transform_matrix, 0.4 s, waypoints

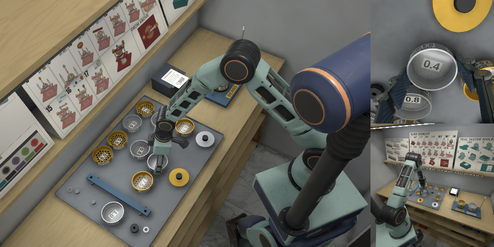R 377 410 33, 6 16 -99, -94 34 0, 78. Base. Camera -323 571 1252, 55 -22 -81, -37 -93 0
matrix: -0.334 -0.941 0.060 0.377 -0.927 0.339 0.159 0.410 -0.170 -0.003 -0.985 0.033; gripper: 0.078
base: 0.000 0.000 0.000

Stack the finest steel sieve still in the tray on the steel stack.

matrix: -0.343 -0.937 0.062 0.377 -0.924 0.348 0.159 0.408 -0.170 -0.003 -0.985 0.043; gripper: 0.072
